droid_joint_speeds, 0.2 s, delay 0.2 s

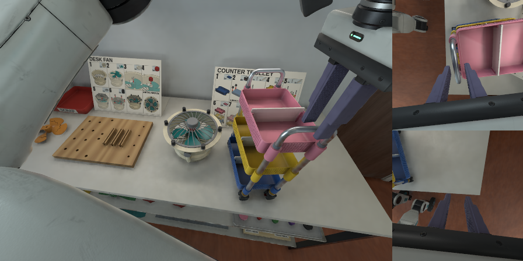R joints 118 53 -107 72 -76 100 8, 519 -401 344, 0 0 -100, 18 -98 0, 32. L joints 117 -1 -87 75 -66 91 14, 415 -102 395, 6 -12 -99, 91 42 0, 32. Torso joints 370. Base. Head 23 48. Camera 143 31 598, 62 26 -74, 39 -92 0

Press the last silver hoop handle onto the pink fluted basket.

[0.00, 0.01, 0.00, 0.00, 0.00, 0.00, 0.00, 0.75, -0.09, -0.32, -0.18, -1.17, -0.11, 0.46, -0.87, 0.75, 0.000, 0.000, 0.000, 0.00, 0.00, 0.00]
